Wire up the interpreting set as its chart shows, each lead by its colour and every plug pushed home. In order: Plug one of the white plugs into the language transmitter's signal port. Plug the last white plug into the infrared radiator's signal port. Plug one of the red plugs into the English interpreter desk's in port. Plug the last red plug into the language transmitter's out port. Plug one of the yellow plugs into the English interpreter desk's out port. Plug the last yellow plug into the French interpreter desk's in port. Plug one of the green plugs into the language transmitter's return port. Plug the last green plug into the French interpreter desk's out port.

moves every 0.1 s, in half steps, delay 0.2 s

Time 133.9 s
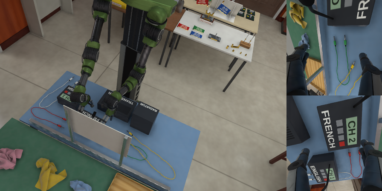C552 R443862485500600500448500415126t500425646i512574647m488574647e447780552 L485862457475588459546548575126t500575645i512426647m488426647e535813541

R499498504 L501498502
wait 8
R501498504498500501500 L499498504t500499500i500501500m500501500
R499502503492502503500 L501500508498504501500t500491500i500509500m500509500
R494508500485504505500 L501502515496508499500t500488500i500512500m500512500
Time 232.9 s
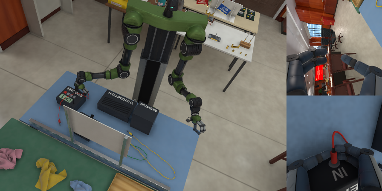C552 R427903549530594484585466460007t500485628i512508630m488511631e509833569 L658837435527526407493597525032t500525630i512476631m488476630e621833561

Rt500499500i500505500m500503499
Rt500496501i500510500m500507499
Rt500495501i500510500m500507500
Rt500496501m500506500
Rt500498501m500503500
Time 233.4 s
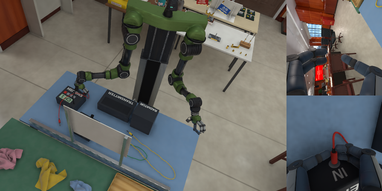C552 R427902549530594484585466460015t500483629i512514630m488515630e509833570 L658837435527526407493597525032t500525630i512476631m488476630e621833561

Ri500501500m500501500
hold
R504498506t500501500
R505496510
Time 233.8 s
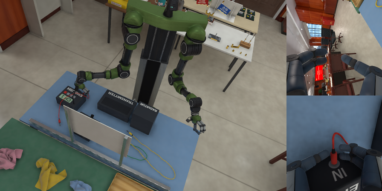C552 R427902549530594484585466460022t500480630i512519630m488519630e509833570 L658837435527526407493597525032t500525630i512476631m488476630e621833561

R505496510
R503496508
R502498504
hold
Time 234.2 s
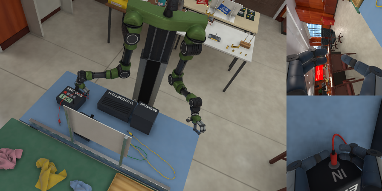C552 R428902550530594484585466460021t500480630i512519630m488519630e510833570 L658837435527526407493597525032t500525630i512476631m488476630e621833561

hold
R500500496500502500500
R499500492
R499500492500502500500
hold
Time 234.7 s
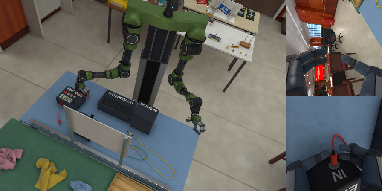C552 R428902550530594484585466459021t500481630i512519630m488519630e510833570 L658837435527526407493597525032t500525630i512476631m488476630e621833561

R500498500
hold
hold
Rt500505500i500495500m500495500
hold
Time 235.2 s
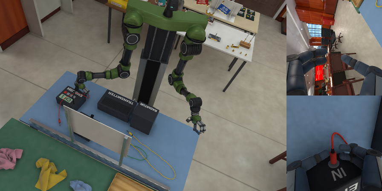C552 R427902549530594484585466459021t500481630i512519630m488519630e509833570 L658837435527526407493597525032t500525630i512476631m488476630e621833561

Rt500501500i500495500m500495500
Rt500499499i500495500m500495500
Ri500495500m500495500
Ri500495500m500495500
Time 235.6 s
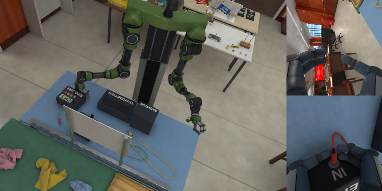C552 R427902549530594484585466459013t500482630i512513630m488513630e509833570 L658837435527526407493597525032t500525630i512476631m488476630e621833561

Ri500495500m500499500
Ri500495500m500501500
Ri500500499m500499500
Rt500504498i500499498m500496498
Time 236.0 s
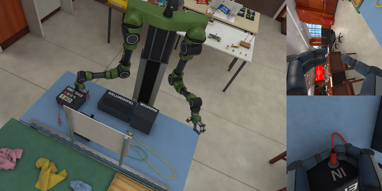C552 R427902549530594484585466459011t500481629i512507631m488511631e509833570 L658837435527526407493597525032t500525630i512476631m488476630e621833561

R498498496t500507496i500497497m500494497
R495498488t500509495i500495497m500493496
R489498479t500508496
R486498471
R486498473m500494497
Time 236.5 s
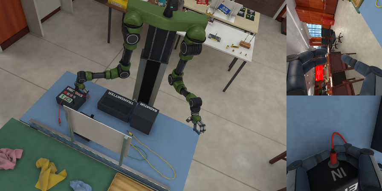C552 R427902548530594484585466459008t500483628i512507629m488510630e508833569 L658837435527526407493597525032t500525630i512476631m488476630e621833561

hold
hold
hold
R494496496
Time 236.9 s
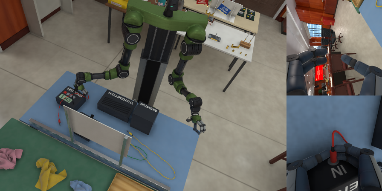C552 R426902546530594484584466459008t500484628i512508630m488510630e507833569 L658837435527526407493597525032t500525630i512476631m488476630e621833561

R496496502
R498496506
R499496510
R501496510
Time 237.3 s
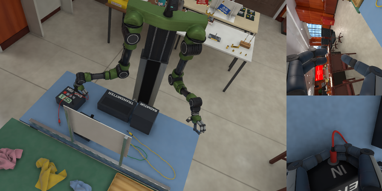C552 R426902545530594484585466459008t500484628i512508630m488510630e507833569 L658837435527526407493597525032t500525630i512476631m488476630e621833561

hold
hold
hold
hold
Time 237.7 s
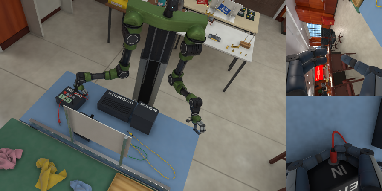C552 R426902546530594484585466459008t500484628i512508630m488510631e507833569 L658837435527526407493597525032t500525630i512476631m488476630e621833561

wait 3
Rt500505497i500496498m500495497
Rt500500499i500504500m500502499
Rt500493501i500513501m500511500
Rt500491501i500513500m500513500
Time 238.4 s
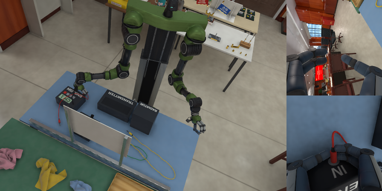C552 R426902546530594484585466459009t500484628i512509630m488511631e507833569 L658837435527526407493597525032t500525630i512476631m488476630e621833561

Ri500512500m500511500
Rm500506500
Rm500502500
hold
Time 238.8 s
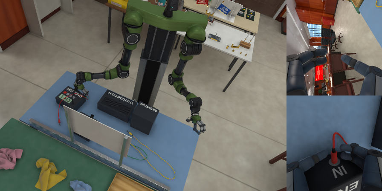C552 R426902547530594484585466459031t500475629i512523630m488524631e507833569 L658837435527526407493597525032t500525630i512476631m488476630e621833561

hold
hold
R504486506
R505472510
R507450515
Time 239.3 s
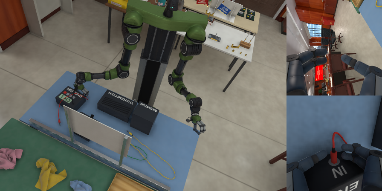C552 R426902547530594484585466459032t500475629i512524630m488524631e508833569 L658837435527526407493597525032t500525630i512476631m488476630e621833561

R509434517
R503410512500496502500
R498394506500492504500
R488380495497486508500
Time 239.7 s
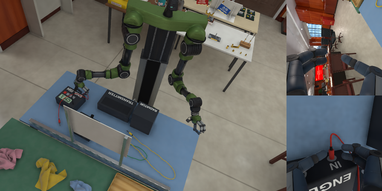C552 R427893549530594484585466459032t500475629i512524630m488524631e510833570 L658837435527526407493597525032t500525630i512476631m488476630e621833561

R485376489497484508500
R479376481497482510500
R476376474497482510500
R474378466495482512500
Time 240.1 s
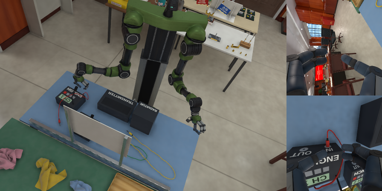C552 R425873548526595485589470466032t500475629i512524630m488524631e507833569 L658837435527526407493597525032t500525630i512476631m488476630e621833561

R471380460495480512500
R469390448495478514500
R468402436495476516500
R467422420493474518500
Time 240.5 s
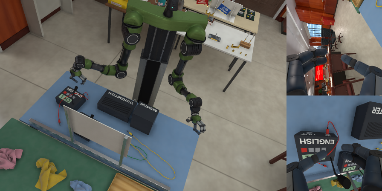C552 R420852541521597486595477477032t500475629i512524630m488524631e498832566 L658837435527526407493597525032t500525630i512476631m488476630e621833561

R466444407493472520500
R467472396493472520500
R468496388493470522500
R470516384493470522500
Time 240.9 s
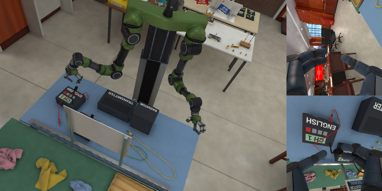C552 R414839527512598485599487494032t500475629i512524630m488524631e490829560 L658837435527526407493597525032t500525630i512476631m488476630e621833561

R472528384493472522500
R474536384491472521500
R474542384491474521500
R474546384491474521500
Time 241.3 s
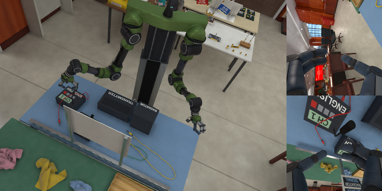C552 R408841506503599483599499512032t500475629i512524630m488524631e489828555 L658837435527526407493597525032t500525630i512476631m488476630e621833561

R476548386493474522500
R478548388493474522500
R479548392493474522500
R481544402493478522500
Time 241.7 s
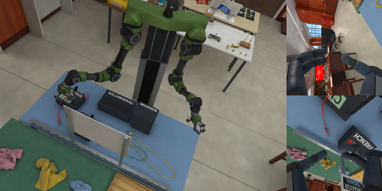C552 R403849485494598479595512528032t500475629i512524630m488524631e487827550 L658837435527526407493597525032t500525630i512476631m488476630e621833561

R485538419493482518500
R490528441495486514500
R495518462495490510500
R497510482
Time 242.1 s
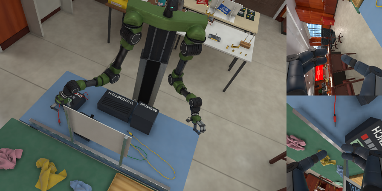C552 R399857468486596475589523539032t500475629i512524630m488524631e486825545 L658837435527526407493597525032t500525630i512476631m488476630e621833561

hold
hold
hold
R502498502 B500499500
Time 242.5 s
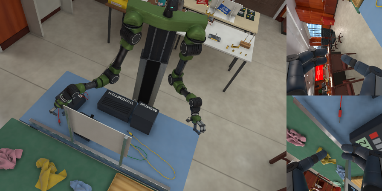C552 R399859464484595473587526542032t500475629i512524630m488524631e486825545 L658837435527526407493597525032t500525630i512476631m488476630e621833561

B498491499
B496479496
B494470495
B495471495
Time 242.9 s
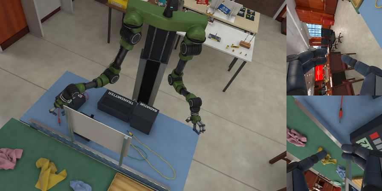C552 R396858466483595473587527541032t500475629i512524630m488524631e482825546 L656838435527526407492596525032t500525630i512476631m488476630e617833562

B497483497
hold
hold
hold
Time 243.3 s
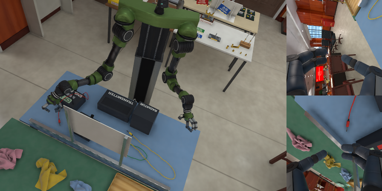C552 R383860472485595473588526540032t500475629i512524630m488524631e474825550 L642836439526525407494597525032t500525630i512476631m488476630e610833564

hold
hold
hold
hold
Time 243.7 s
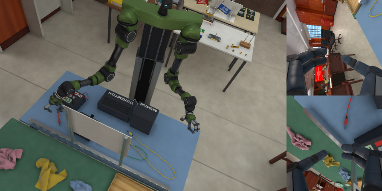C552 R388858470483595473587527541032t500475629i512524630m488524631e475825550 L647838437526526407493597525032t500525630i512476631m488476630e610833564

hold
hold
hold
hold
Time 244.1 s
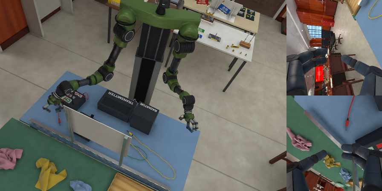C552 R386859471484595473588526540032t500475629i512524630m488524631e474825550 L645837438526526407493597525032t500525630i512476631m488476630e610833564

R502508506502500498500
R502522508506498494500
R505542514511496491500
R509558517517496487500
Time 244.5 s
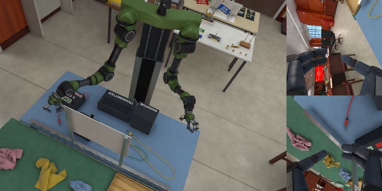C552 R387860471485595474588525541032t500475629i512524630m488524631e474825550 L645837438526526407493597525032t500525630i512476631m488476630e610833564

R513580521521494481500
R515596523525494479500
R513608523523494479500
R509610517521494483500
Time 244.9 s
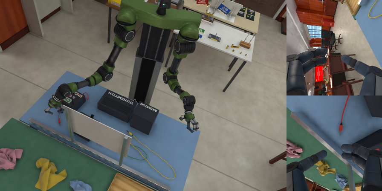C552 R388873474496599485588511546032t500475629i512524630m488524631e471823548 L645837438526526407493597525032t500525630i512476631m488476630e610833564

R507602512515496489500
R506586506510498493500
R506564504
R504540502
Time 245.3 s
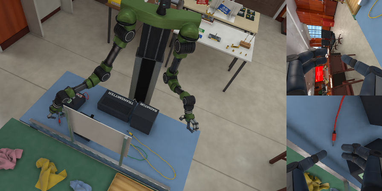C552 R390892477505600496587498549032t500475629i512524630m488524631e467820544 L645837438526526407493597525032t500525630i512476631m488476630e610833564

R504520504
R502506502
hold
hold
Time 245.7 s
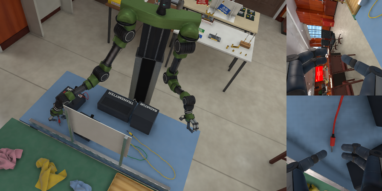C552 R390898477505600497587497549032t500475629i512524630m488524631e465819542 L645837438526526407493597525032t500525630i512476631m488476630e610833564

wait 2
R500504504500504500500
R498510506500510500500
R496520508500520500500
R494528508500526502500
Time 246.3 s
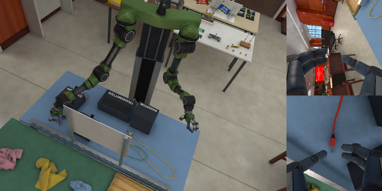C552 R390899477505600497588497547032t500475629i512524630m488524631e465819542 L645837438526526407493597525032t500525630i512476631m488476630e610833564

R494530508500524502500
R496528506500520502500
R498526506
R500526504500506500500
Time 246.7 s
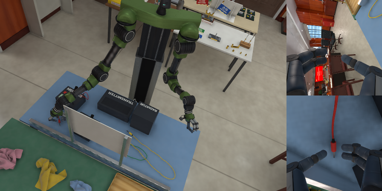C552 R388904478504600496594498534032t500475629i512524630m488524631e463817540 L645837438526526407493597525032t500525630i512476631m488476630e610833564

R500526504
R500520502
R502514502
Rt500500501
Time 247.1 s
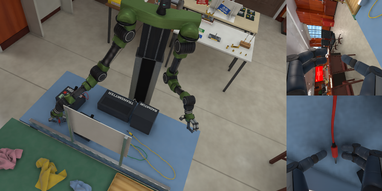C552 R388909478504600496595498532032t500475629i512524630m488524631e461814538 L645837438526526407493597525032t500525630i512476631m488476630e610833564

hold
Rt500499502
hold
Rt500502502i500496500m500496500
Rt500504501i500495500m500495500
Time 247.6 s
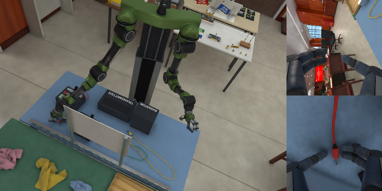C552 R388909478503600496595498531031t500476628i512524630m488524631e460814537 L645837438526526407493597525032t500525630i512476631m488476630e610833564

Rm500495500
Rt500504501i500495500m500495500
Rt500504501i500495500m500495500
Rt500504501i500495500m500495500
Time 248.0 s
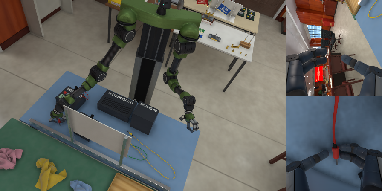C552 R388909478503600496595498532021t500480629i512519630m488519631e460814537 L645837438526526407493597525032t500525630i512476631m488476630e610833564

Rt500504501i500495500m500495500
Rt500504501i500495500m500495500
Rt500499501i500495500m500499500
Rt500501500i500499499m500499499
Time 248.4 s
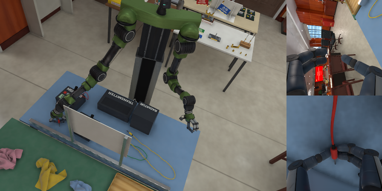C552 R388909478503600496595498532012t500485629i512514631m488514631e460814537 L645837438526526407493597525032t500525630i512476631m488476630e610833564

Rt500502499i500498498m500497498
Rt500503499
Rt500503499
hold
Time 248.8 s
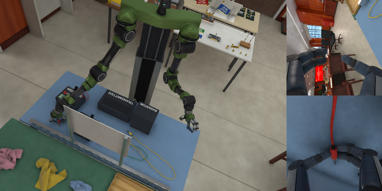C552 R388909478503600496595498532011t500485628i512513630m488513631e460814537 L645837438526526407493597525032t500525630i512476631m488476630e610833564

hold
R506494504
R504484504
R504472504
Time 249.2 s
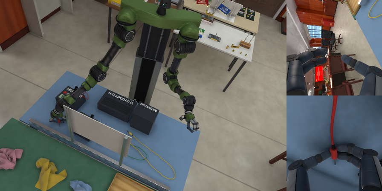C552 R388909478504600496595498532011t500485628i512513630m488513631e460814537 L645837438526526407493597525032t500525630i512476631m488476630e610833564

R502462502
R502464504
R502468502
R502480502
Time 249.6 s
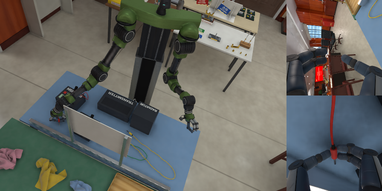C552 R388904478504600496595498532011t500485628i512513630m488513631e463817540 L645837438526526407493597525032t500525630i512476631m488476630e610833564

hold
hold
hold
R502498502
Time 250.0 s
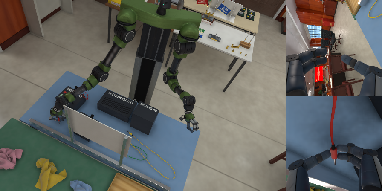C552 R388902478504600496595497532011t500485628i512513630m488513631e464817541 L645837438526526407493597525032t500525630i512476631m488476630e610833564

R502496502t500504498i500497498m500496498
R502484502t500508496i500494497m500493497
R500468502498502500500t500510494i500492496m500492496
R498444506494506502500m500492496
R495424510488512501500t500510495i500492496
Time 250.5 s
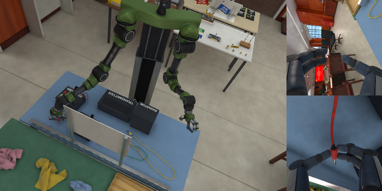C552 R388900478504600496595498531009t500486628i512513630m488513630e465818541 L645837438526526407493597525032t500525630i512476631m488476630e610833564

R493406518482522503500t500509495m500491496
R493394524476528505500
R492390530471534508500
R492390534471534510500
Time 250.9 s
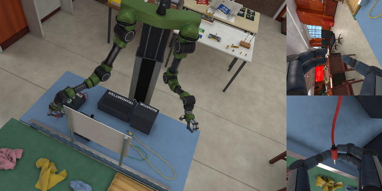C552 R387885480501599486598502521009t500486628i512513630m488512630e470822547 L645837438526526407493597525032t500525630i512476631m488476630e610833564

R494392536471534510500
R494396536471534510500
R496400538471536510500
R496402536473536511500
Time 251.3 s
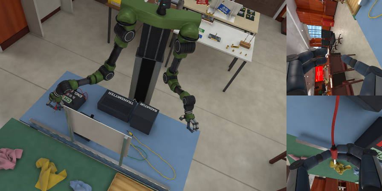C552 R385866486490595469599510499009t500486628i512513630m488512630e476827555 L645837438526526407493597525032t500525630i512476631m488476630e610833564

R498404536473534511500
R496404538473534511500
R498404538471534510500
R496404538471534510500
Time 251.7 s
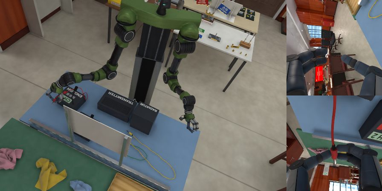C552 R384849492476587457596514476009t500486628i512513630m488512630e481829559 L645837438526526407493597525032t500525630i512476631m488476630e610833564

R498406538471534510500
R498406538471534512500
R498414536473532511500
R498424532477528511500
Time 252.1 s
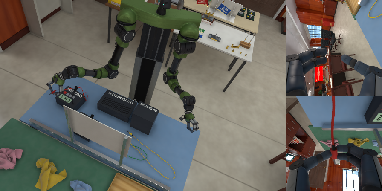C552 R383832498461577449588514454009t500486628i512513630m488512630e484830562 L645837438526526407493597525032t500525630i512476631m488476630e610833564

R499442524484520507500
R501460516488514505500
R501478510
hold
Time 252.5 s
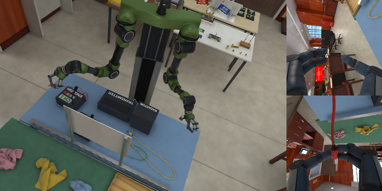C552 R382821502450568447579512440009t500486628i512513630m488512630e485830563 L645837438526526407493597525032t500525630i512476631m488476630e610833564

hold
hold
hold
B495502500
B485506500
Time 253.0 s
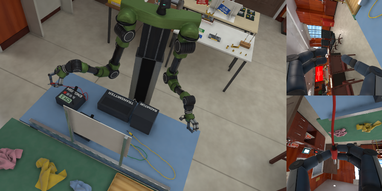C552 R382820503449568447579512439009t500486628i512513630m488512630e485830563 L645837438526526407493597525032t500525630i512476631m488476630e610833564

B474511500
B464516500
B455520501
B447523501
